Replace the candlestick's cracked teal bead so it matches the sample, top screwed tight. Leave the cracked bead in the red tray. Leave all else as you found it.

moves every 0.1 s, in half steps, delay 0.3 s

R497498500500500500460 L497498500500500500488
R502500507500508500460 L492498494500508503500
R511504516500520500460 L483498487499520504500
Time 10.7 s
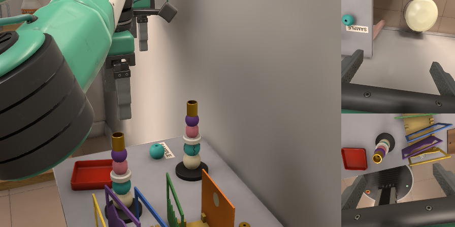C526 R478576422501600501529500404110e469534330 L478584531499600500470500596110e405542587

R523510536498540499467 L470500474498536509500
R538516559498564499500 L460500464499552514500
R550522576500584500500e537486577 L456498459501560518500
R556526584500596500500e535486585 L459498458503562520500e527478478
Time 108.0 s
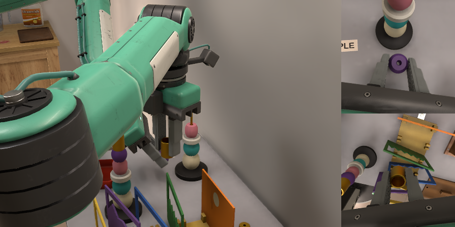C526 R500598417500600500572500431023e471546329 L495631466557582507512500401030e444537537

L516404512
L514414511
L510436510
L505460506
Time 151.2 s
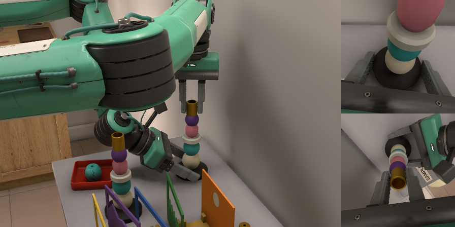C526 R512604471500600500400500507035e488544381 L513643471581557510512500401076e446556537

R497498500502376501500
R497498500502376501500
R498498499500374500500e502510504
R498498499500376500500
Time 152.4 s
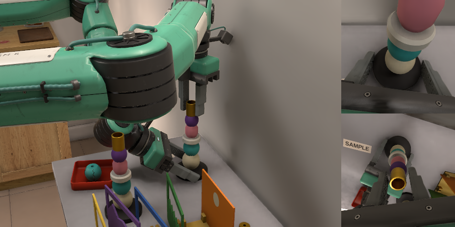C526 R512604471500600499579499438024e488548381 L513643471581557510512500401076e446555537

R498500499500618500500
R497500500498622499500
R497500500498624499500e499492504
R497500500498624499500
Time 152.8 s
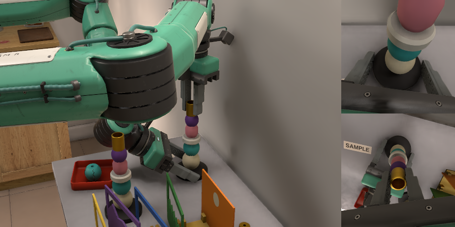C526 R512605471500600499561499421024e488549381 L513643471581557510512500401076e447555537

R497500500498624499500
R499500502498618499500
R499500502498592499500
R497498500500464500500 L499498502500500500500
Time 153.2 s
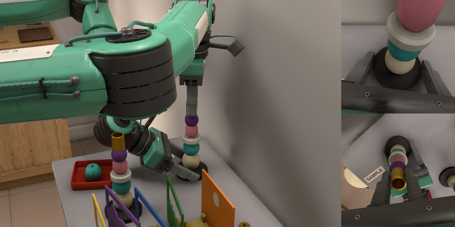C526 R512605471500600500478500402024e488547381 L513643471581557510512500401076e446555537

hold
hold
hold
hold
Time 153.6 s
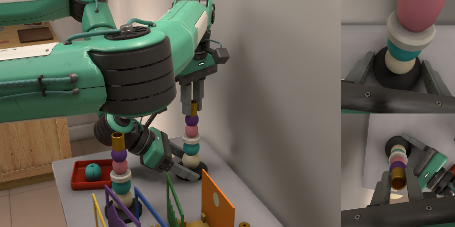C526 R512605471500600500438500421024e488547381 L513643471581557510512500401076e446555537

R497498500499498502537 L498498499500502500522
R497496500 L496496499
R497488500 L488488499
R497474500 L476474499
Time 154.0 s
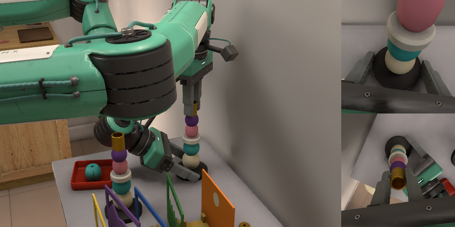C526 R512605471500600500452500412023e488547381 L513643471581557510513500401076e446555537

R497452500 L458448495
R497432500 L442428493
R499422502 L438416492
R499426502 L442418493
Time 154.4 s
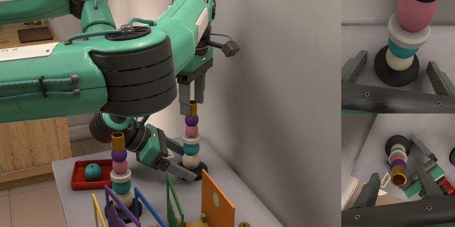C526 R512601471500600500453500412060e488546381 L510639471581557510512500401098e446553538

R498444499 L455434496
R498464499 L472458496e493468502
L488480499
R499494502 L496492499
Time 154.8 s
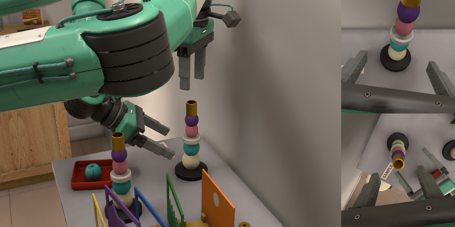C526 R512586471500600500453500412060e487539382 L498623470581557509511500401098e443542542

hold
R497498500
hold
hold
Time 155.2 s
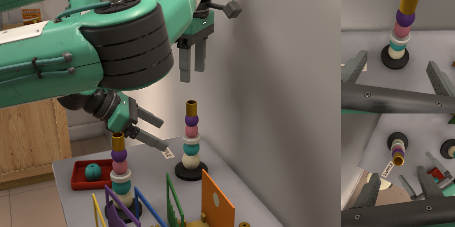C526 R512583471499600500453499412060e487537382 L495619469581557509512500401098e442538542

R498498499
L498500499
R497498498
hold
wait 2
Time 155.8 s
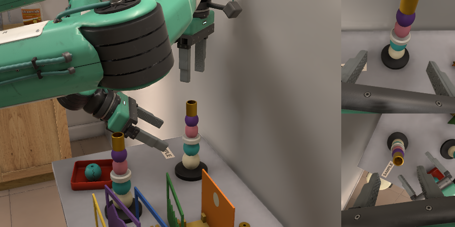C526 R512583471499600500453500412060e487537382 L495619469581557510512500401098e443538542

hold
hold
hold
hold
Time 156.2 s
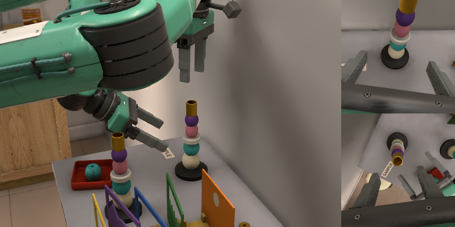C526 R512583471499600500453500412060e487537382 L495619469581557510512500401098e443538542

hold
hold
hold
hold
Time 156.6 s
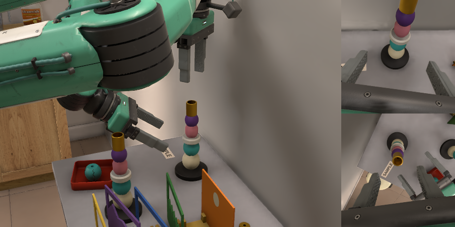C526 R512583471499600500453500412060e487537382 L495619469581557510512500401098e443538542

done
